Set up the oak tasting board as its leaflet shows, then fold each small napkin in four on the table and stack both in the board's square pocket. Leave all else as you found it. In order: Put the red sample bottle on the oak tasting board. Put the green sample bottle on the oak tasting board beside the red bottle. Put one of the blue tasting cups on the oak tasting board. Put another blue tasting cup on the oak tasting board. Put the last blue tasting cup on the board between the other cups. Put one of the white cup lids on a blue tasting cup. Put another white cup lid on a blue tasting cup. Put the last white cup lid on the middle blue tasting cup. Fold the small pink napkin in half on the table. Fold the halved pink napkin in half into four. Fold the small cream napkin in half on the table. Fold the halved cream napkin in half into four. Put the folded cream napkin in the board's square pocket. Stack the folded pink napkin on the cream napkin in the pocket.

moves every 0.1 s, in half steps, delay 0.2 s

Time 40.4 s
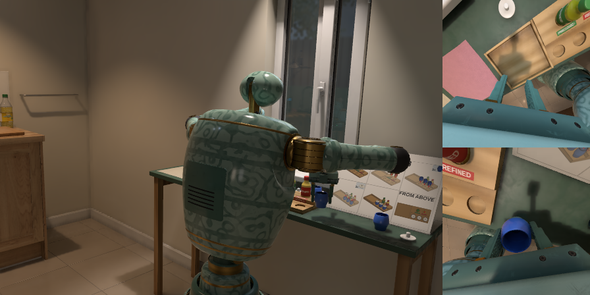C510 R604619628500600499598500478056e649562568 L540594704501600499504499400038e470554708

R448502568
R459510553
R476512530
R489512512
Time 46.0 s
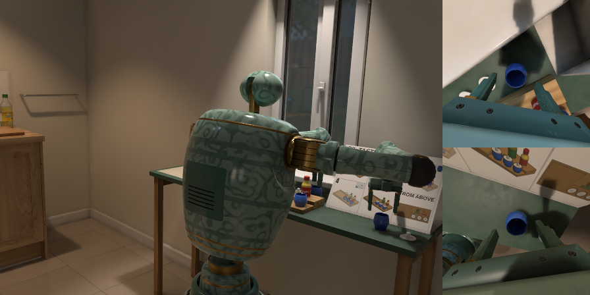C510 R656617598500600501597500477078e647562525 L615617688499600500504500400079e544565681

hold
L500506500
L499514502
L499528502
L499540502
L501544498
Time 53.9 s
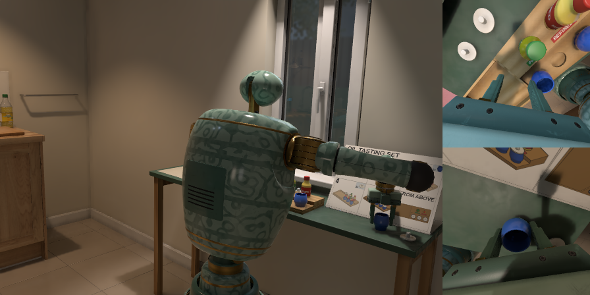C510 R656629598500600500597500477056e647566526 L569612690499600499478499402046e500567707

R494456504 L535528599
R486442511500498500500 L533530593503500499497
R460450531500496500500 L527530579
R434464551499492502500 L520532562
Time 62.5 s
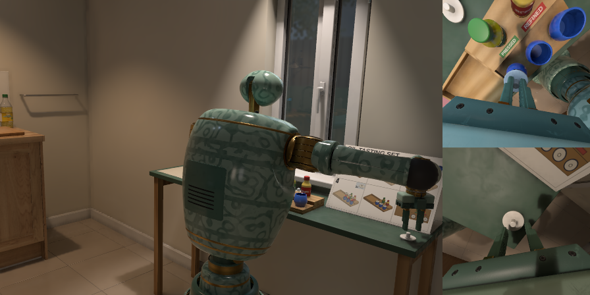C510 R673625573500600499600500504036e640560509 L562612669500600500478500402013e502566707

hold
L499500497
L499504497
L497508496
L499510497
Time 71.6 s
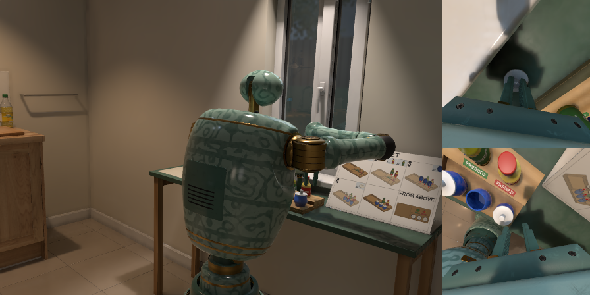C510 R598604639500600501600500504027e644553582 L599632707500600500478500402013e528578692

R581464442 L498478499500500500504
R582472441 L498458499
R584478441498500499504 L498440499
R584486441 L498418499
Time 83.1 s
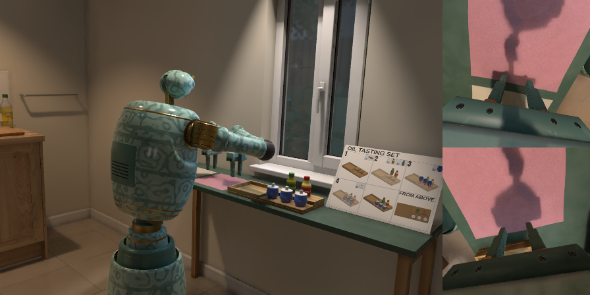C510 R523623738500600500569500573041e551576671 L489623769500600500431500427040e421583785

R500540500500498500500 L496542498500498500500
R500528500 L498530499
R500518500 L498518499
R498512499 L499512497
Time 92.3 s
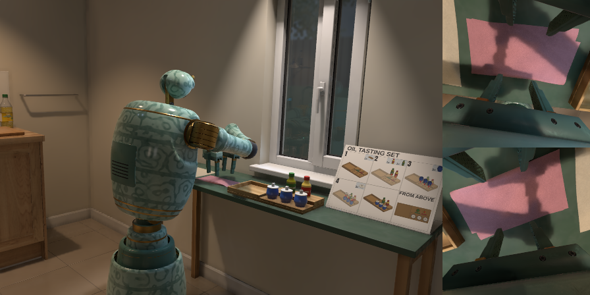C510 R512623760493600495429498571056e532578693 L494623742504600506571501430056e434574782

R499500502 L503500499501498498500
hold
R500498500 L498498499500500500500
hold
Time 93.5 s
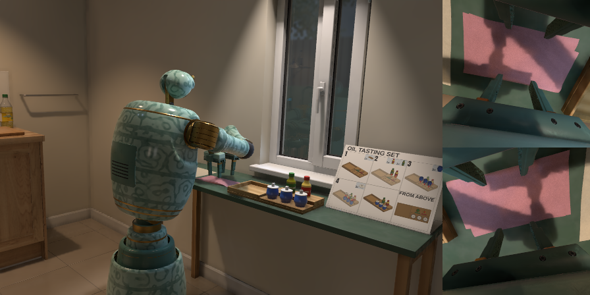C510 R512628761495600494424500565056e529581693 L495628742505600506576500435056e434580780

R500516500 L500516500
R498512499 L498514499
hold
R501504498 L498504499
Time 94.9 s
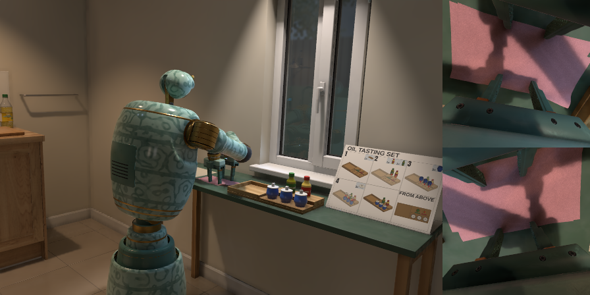C510 R511634761495600494423500564056e527584693 L495635742505600506576500436056e433584779

R499506497498500499496 L498506499500500500496
hold
R500508500500500500496 L500506500500500500496
hold
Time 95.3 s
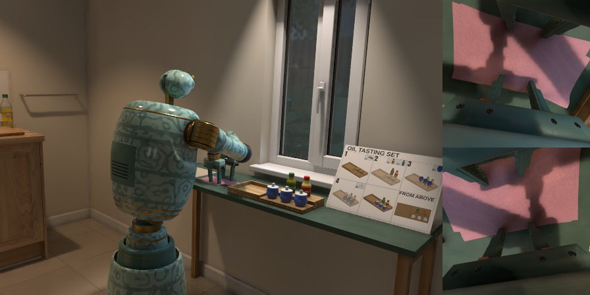C510 R511634761495600494423500564049e527584693 L495635742505600507576500436049e433584779

R501506498498500499496 L500504500500500500496
hold
R501506498500500500496 L500506500500500500496
hold
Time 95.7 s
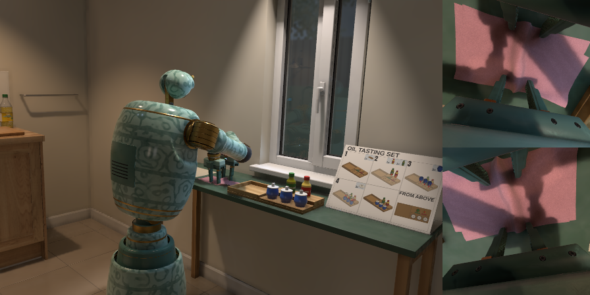C510 R511634761495600494423500564041e527584693 L495635742505600507576500436041e433584779

R501508498498500499496 L500506500499500502496
hold
R501508498500500500496 L498506499500500500496
R501506498
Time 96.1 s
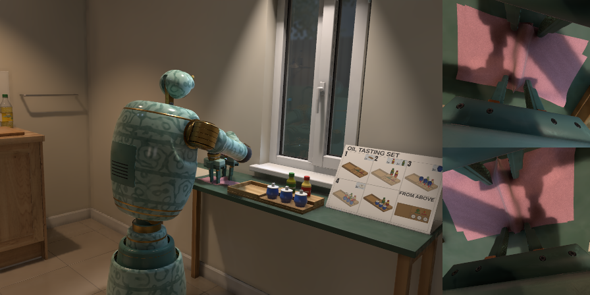C510 R511634761495600494423500564033e527584693 L496635742505600506577500436034e434583779

R501506498498502499496 L500506500500500500496
R501508498
R501506498498500499496 L500506500500500500496
hold
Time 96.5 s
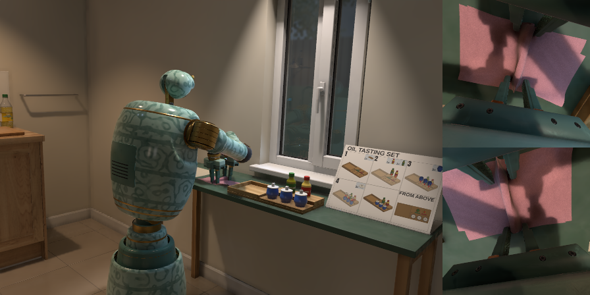C510 R511634761495600494423500564026e527584693 L496635742505600506577500436026e433584779

R501508498500500500496 L500506500500500500496
hold
R502508496498500499496 L500506500500500500496
hold
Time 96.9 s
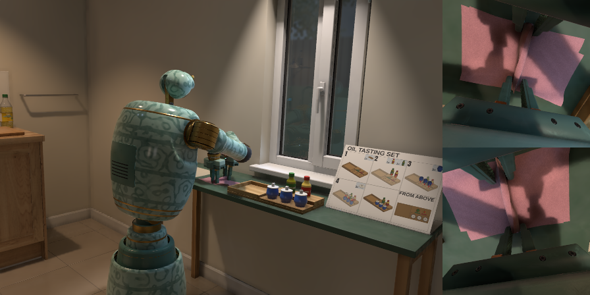C510 R511634761495600494423500564018e527584693 L496635742505600506577500436019e433584779

R501506498498500499496 L498506499500500500496
hold
R501508498500500500497 L500506500500500500497
hold
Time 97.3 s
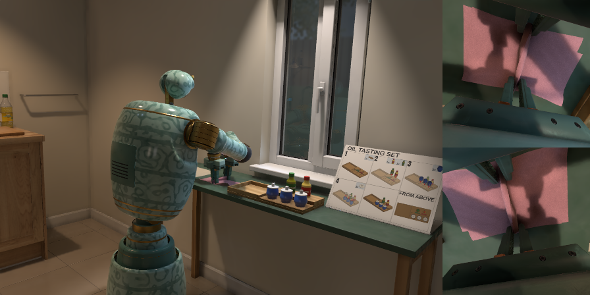C510 R511634761495600494423500564012e527584693 L495635742505600506577500436012e433584779

R501508498498500499497 L500506500500500500497
R501506498
L500506500500500500497
hold
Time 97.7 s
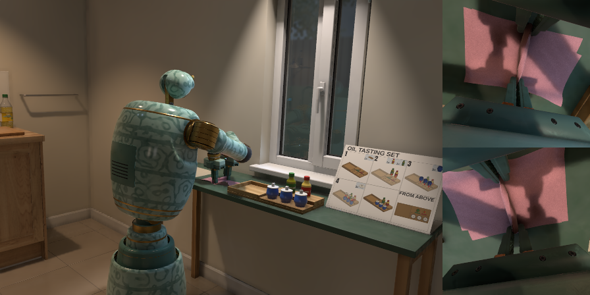C510 R511634761495600494423500564011e527584693 L495635742506600506577500436004e433584779

R501508498
hold
hold
L500506500499500502505
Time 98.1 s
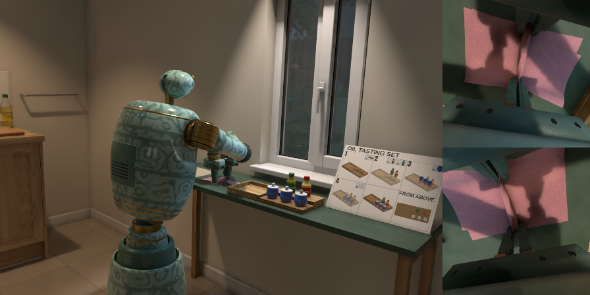C510 R511634761495600494423500564011e527584693 L495635742506600507577500436002e433584779

hold
hold
R501498498499502502500 L498498499
R501488498 L497488501500498500500
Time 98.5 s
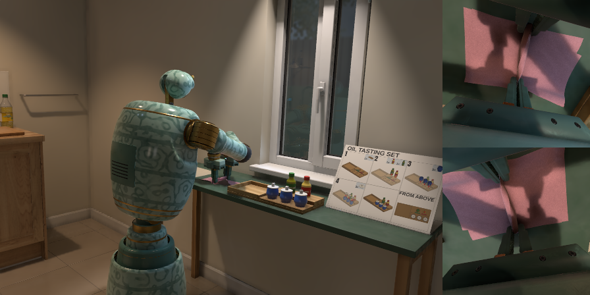C510 R511634761495600494423500564011e527584693 L495635742505600506577500436003e433583779

R500470500 L497470501
R496454503 L495454502
R493438505 L493438505
R489430508 L489430508
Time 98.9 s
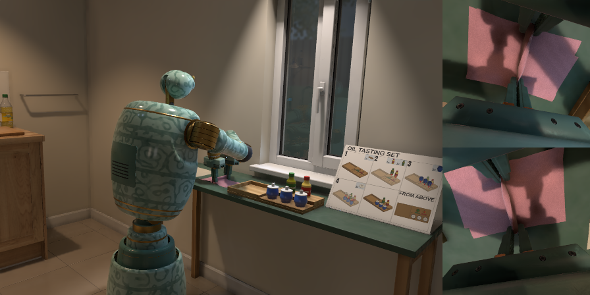C510 R511630761494600494424500564011e528581694 L495631742505600506577500436003e434579780

R481424515 L481426515e487446520
R470426523 L470426523e475450523
R460432534 L460434534
R457442536 L457444536
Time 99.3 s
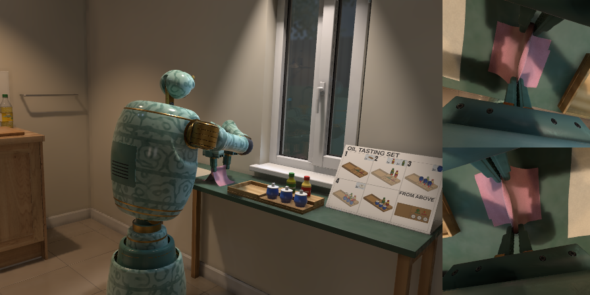C510 R509617763494600494424500564011e528574697 L493618744505600506577500436003e433570783

R470474523502500501500 L471476521501500503500
R496508504503500504500 L495506502502500505500
R526532480505500507500 L524530479505500507500
R544538462509502509500 L543540464509500509500
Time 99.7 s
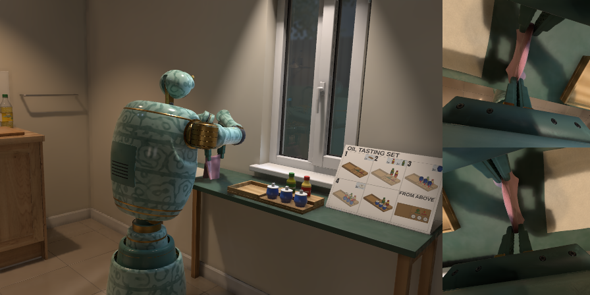C510 R501606770494600494423499564011e520566703 L485607750505600506577500436003e425562788

R551540452512502513500 L550540454512500513500e584510453
R551542452512500515500 L551540452513500513500
R549546457514500516500 L549544456515498514500
R544550462516500517500 L545548460514498516500
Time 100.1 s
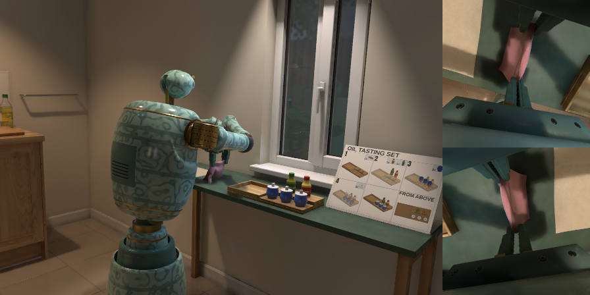C510 R510614762486599501424489565011e534577691 L494615743496599513577511437003e442564779

R541550463515502519500 L541550463516500517500
R538550465515502519500 L539550464516500517500
R533544470512502515500 L534544468515500514500e552524428
R526536475512500513500 L527536473512500511500
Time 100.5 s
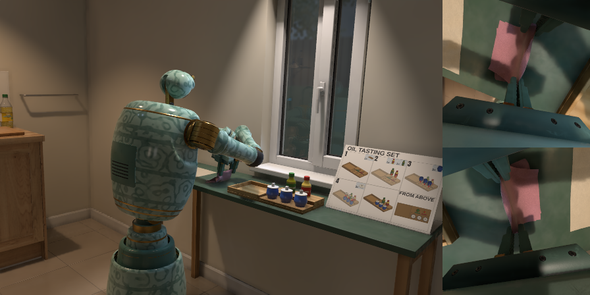C510 R518624756475596510427474563011e541587679 L502624737485596522575526439003e454565768

R518524482507500508500 L518526482508500506500
R510514489504500504507 L511516488505500503516
R504506496
L501502498500500500500
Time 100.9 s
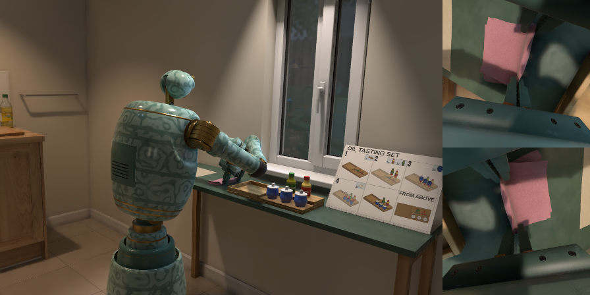C510 R525632750466592518430462561014e543596669 L509632731475592530572538442008e464569754

hold
R498500499
hold
hold
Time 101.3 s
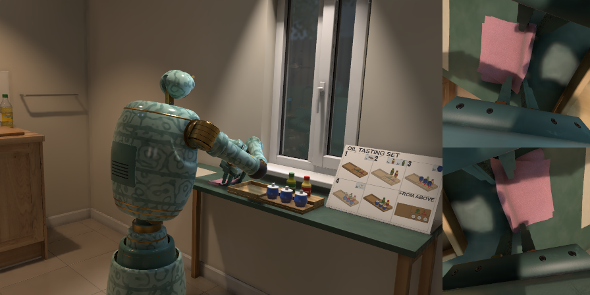C510 R525632750465592519430461561018e543597668 L509633731475592530572539442019e464569753

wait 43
R498498499 L498496499
R501492498 L502490496
R506482496500500500506 L504482493500500500505
R513464493 L508466488
R518452491500504500504 L509454487500504500508
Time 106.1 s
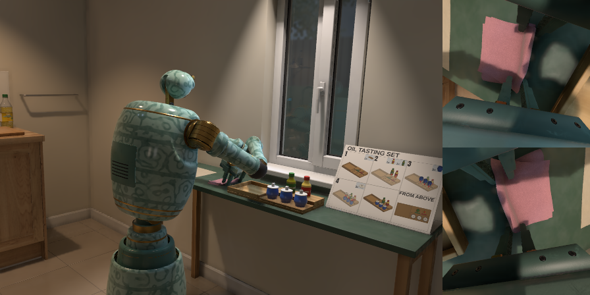C510 R526631750465592518430462561024e544596668 L510631730475592530572539442020e465568753

R522454493497520496500 L496454496496522498500
R521468499495540493500 L478466512491540495500e474498547
R516484504491552491500 L467484530489552495500e451524569
R514496503489556490504 L462496539487556495504e441540573
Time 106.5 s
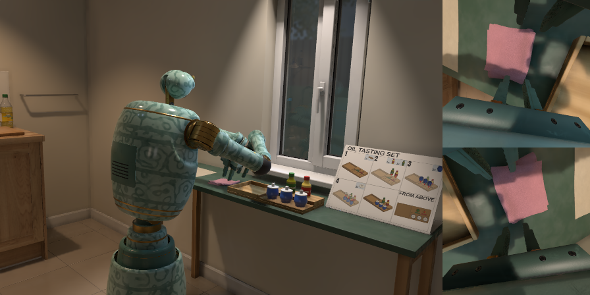C510 R530622748471593522439464571028e548591666 L509623730481593531563535431028e463563757

R512500499489556490500 L462500544486558497500e432548571
R507502495487556491500 L462502548487558498500e427552564
R505500491486558493500 L463502551487556500500e424554553
R502500487487558495503 L465500552486556502504e423556542
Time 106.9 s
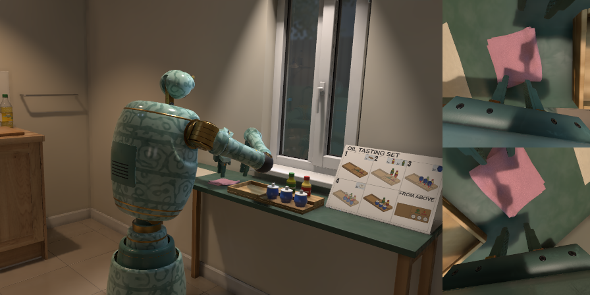C510 R533622749487596523471474592032e550588666 L501622739497597526529525408032e449573772

R497500483487558495500 L470500554487556503500
R493502478484558496500 L473502558488558505500
R487500478485558499500 L476502560487558507500
R480500477486558502504 L481502560489558508503e449538508
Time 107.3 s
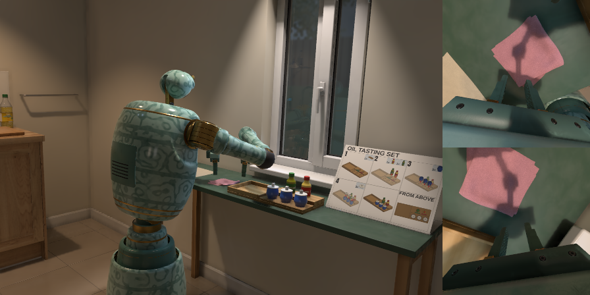C510 R532623745498599516512484598035e551583667 L494622750505599515489515402036e432584779

R477500475485558503500 L484500559489558508500e462528505
R472500477485554503500 L487500556491554509500e472506511
R472500479487548504500 L493500550494546508500e484496510
R475498483491538504500 L497500541495538506500
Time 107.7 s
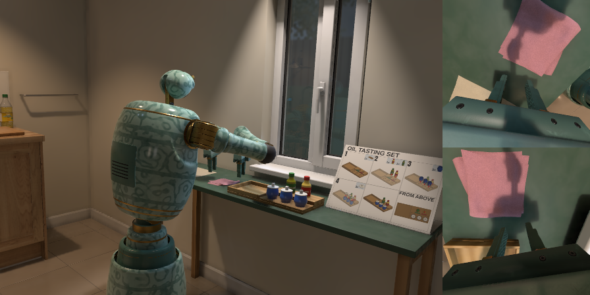C510 R528623740502600506551494586039e552577669 L490623763503600504449505414039e423589781

R481498488494526504500 L500498527497526505500
R488500494496516503500 L499498515498514504500
R495500497 L499498506499506502500
L498500504500504500500
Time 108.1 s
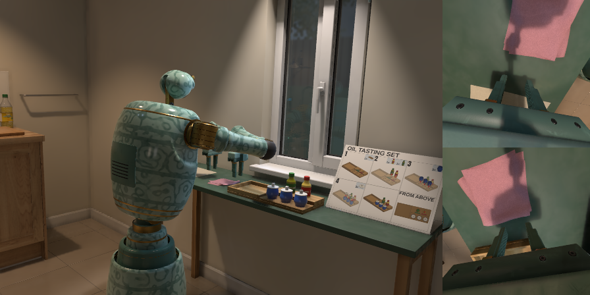C510 R524623738500600501568499573039e552574671 L490623769500600500433500426039e423589782

R499498497500500500500
hold
hold
hold
B500503500
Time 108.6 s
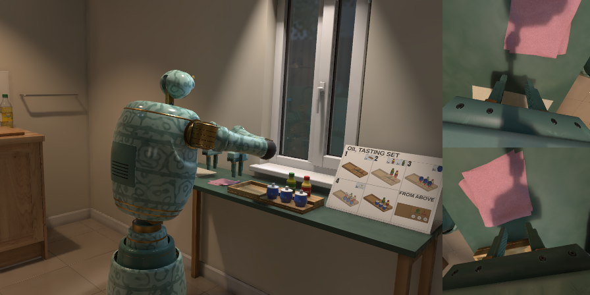C510 R524623738500600501569500572039e552574670 L490623770500600500431500427039e422589782

B500511500
B500522500
B500532500
B500542500
B500551500
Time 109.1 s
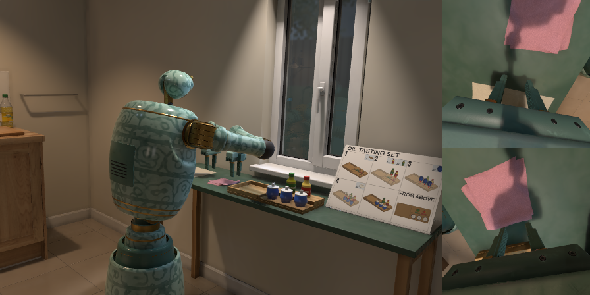C510 R519623742500600501569500572039e546574676 L485623774500600500431500427039e416589787

B499557500
B499562500
B500563500
B500562500
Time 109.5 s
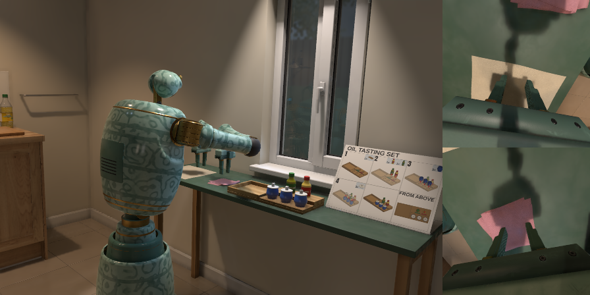C510 R503623757500600501569500572039e529574692 L469623789500600500431500427039e399589803

B500560500
L501498498 B500555500
B499548500
B499539500
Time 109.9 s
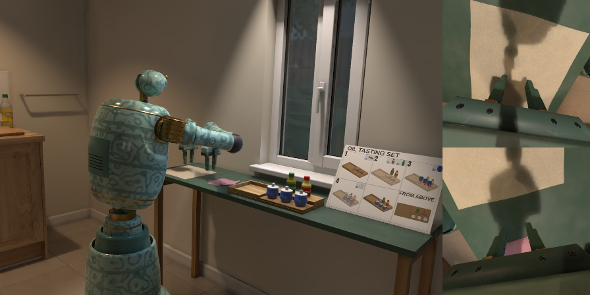C510 R486623772500600500569500572039e515574705 L452623804500600500431500427039e385589816

B500529500
B500517500
hold
hold
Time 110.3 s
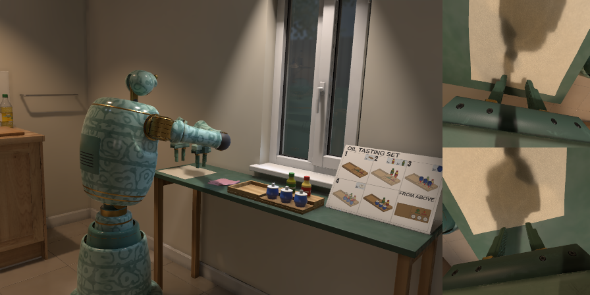C510 R473623784500600500569500572039e501574717 L439623817500600500431500427039e371589829

hold
hold
R497508501 L497508501
R496518500 L497520496
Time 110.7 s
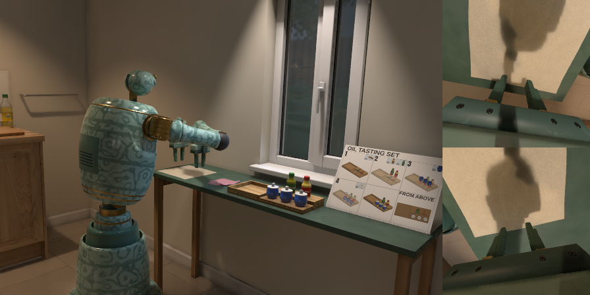C510 R472623785500600501569500572039e501574717 L439623817500600500431500427039e371589829

R493534501500498500500 L496538496500498500500
R492546503 L495548497
R495540502498498499500 L496544500
R498528499 L498530499
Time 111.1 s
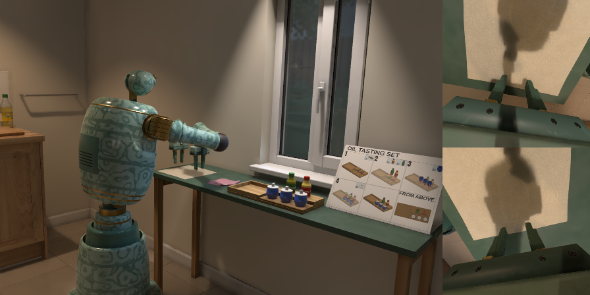C510 R472627785500600500568500573039e500577718 L438627816500600500432500427039e370592827

R498518499 L499518497
R501512498 L499512497
R500506500 L498508499
Le499510493
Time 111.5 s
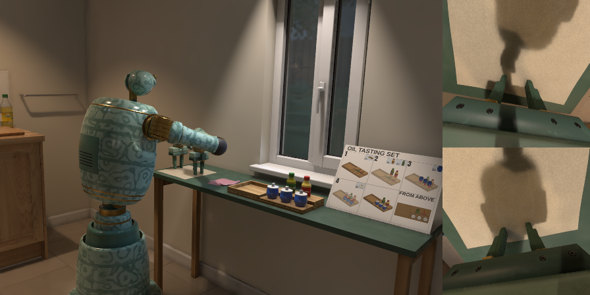C510 R471634785500600499568500573039e498581718 L438634816500600500432500427039e369597825

L500504500500500500503
hold
hold
L500504500500498500497
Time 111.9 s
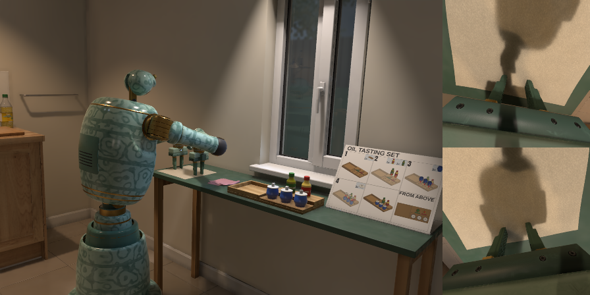C510 R471634785500600500568500573039e498581718 L438635816500600500432500427042e369599824

hold
hold
R501504498499500502494 L499504502503500499494
hold
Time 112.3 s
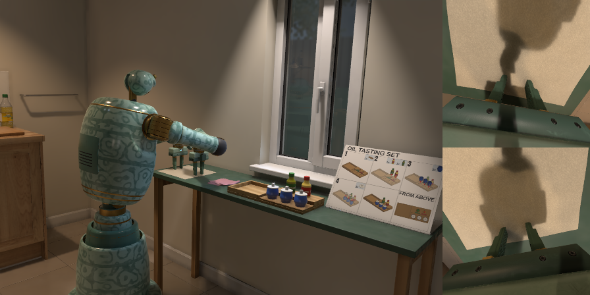C510 R471634785501600500568499573039e498581718 L438635816500600499432499426039e369599824

R500506500 L499504502500500500494
hold
L500506500500500500494
R499506497500500500494
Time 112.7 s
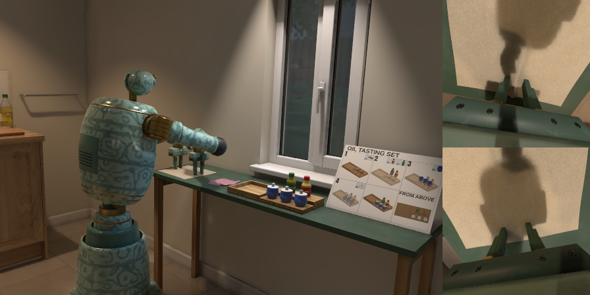C510 R471634785500600500568500573039e498581718 L438635816500600499432499426027e369599824

L500506500503500499494
R499506497499500502494
L499504502500500500494
R500506500498500499494
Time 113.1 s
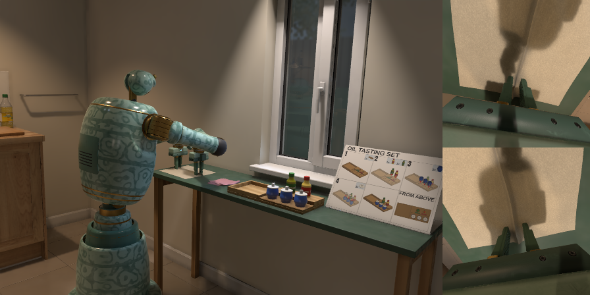C510 R471634785500600501568499573021e498582717 L438635816500600500432500426015e369599824

L499506502500500500497
R501506498499500502494
L498506499500500500497
R501506498500500500497
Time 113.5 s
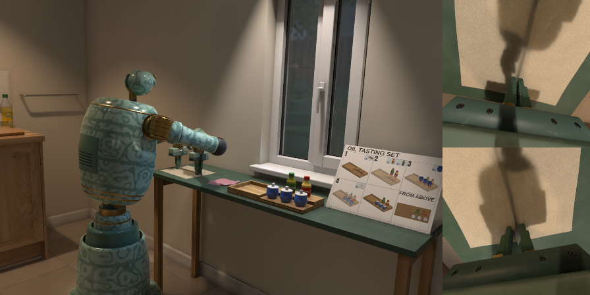C510 R471634785501600500568499573009e498581718 L438635816500600500432500426003e369599824

hold
R501506498500500500497 L498504499500500500504
L498506499
hold
